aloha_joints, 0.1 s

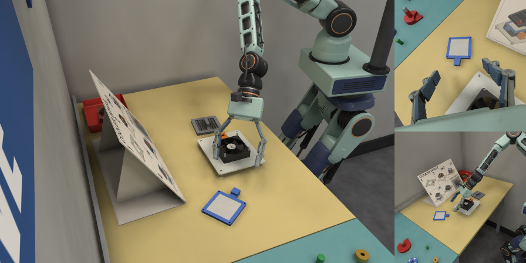R joints 9 57 55 112 -118 16 -114, 495 408 85, 30 58 -75, 89 -45 1, 108. Torso joints 379. Base. Camera 725 1173 741, -12 -81 -57, -99 16 -2
[0.165, 0.995, 0.958, 1.956, -2.058, 0.283, -1.981, 0.78, 0.379, 0.000, 0.000, 0.000]

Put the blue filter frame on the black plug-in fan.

[0.120, 1.109, 1.066, 1.936, -2.171, 0.550, -1.782, 0.78, 0.379, 0.000, 0.000, 0.000]
